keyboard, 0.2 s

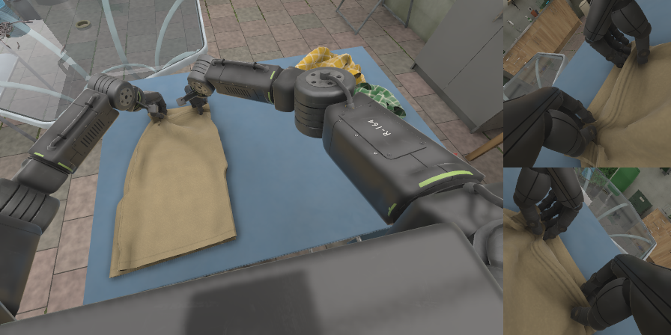R -172 523 518, 2 100 -2, -59 3 81, 9, tips 13 24 105, 19 46 107, 3 45 106, -11 43 103, -23 46 92. L -286 524 484, 0 100 -2, -16 -2 -99, 0, tips 16 -41 99, 19 -52 106, 3 -47 104, -11 -43 102, -23 -44 92. Base. Head -12 60. Camera 1330, 0 87 50, 100 0 0

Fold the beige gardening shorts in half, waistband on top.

R> d1 s1 x9 thumb -1 2 0 index -1 4 0 middle 1 -4 0 ring 0 -1 0 little 0 -4 0 L> s1 index 0 1 0
